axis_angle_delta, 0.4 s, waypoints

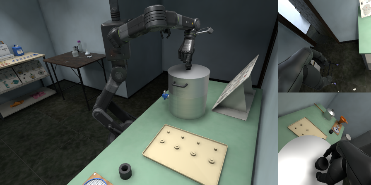R 411 -361 307, 0 0 -100, -49 -87 0, 30, tips 15 16 124, 15 78 126, 7 44 71, -10 41 62, -22 40 57. L 385 331 339, 0 0 -100, -100 0 0, 26, tips 15 -26 124, 24 -67 125, 6 -67 125, -10 -41 66, -21 -39 60. Base. Camera 143 -1261 641, -3 88 -48, 100 -2 -8

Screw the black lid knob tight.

right position: 0.0 -0.2 0.0; rotation: 0.00 0.00 1.00 45.6; thumb: 0.0 0.0 0.0; index: 0.0 0.0 0.0; middle: 0.0 -0.1 0.3; ring: 0.0 0.0 0.3; little: 0.0 0.0 0.2
left position: 0.0 0.0 0.0; gripper: 2.6; thumb: 0.0 0.0 0.0; index: 0.0 -0.1 0.0; middle: 0.0 0.0 0.0; ring: 0.0 0.0 0.0; little: 0.0 0.0 0.0
base: 0.0 0.0 0.0
